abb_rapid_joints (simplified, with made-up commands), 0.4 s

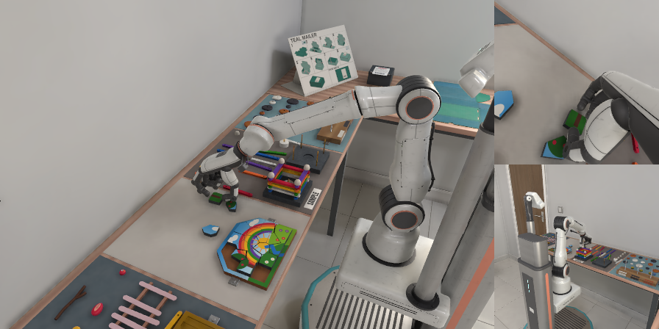R joints -17 0 114 -14 31 7, 609 188 10, 3 7 -100, 99 14 4, 25, tips 23 34 155, 24 98 157, 9 62 105, -14 57 94, -30 55 84. Torso joints 255. Camera 87 960 787, 38 -73 -57, -89 -46 -1
MoveAbsJ [-17.4,0.4,113.8,-14.0,31.0,7.3], v10, fine, tool0;
g_MoveTo 24.5;
Set_thumb [23.5,34.3,154.7];
Set_index [23.7,98.5,156.9];
Set_middle [9.3,61.8,104.9];
Set_ring [-13.9,57.1,93.7];
Set_little [-30.3,55.1,84.1];
Set_torso [254.6];

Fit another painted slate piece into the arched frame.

MoveAbsJ [-17.3,0.6,114.0,-13.9,30.6,7.3], v10, fine, tool0;
g_MoveTo 16.5;
Set_thumb [24.2,40.0,154.1];
Set_index [24.5,90.0,155.2];
Set_middle [9.3,61.8,103.8];
Set_ring [-14.0,57.0,93.1];
Set_little [-30.3,55.6,83.5];
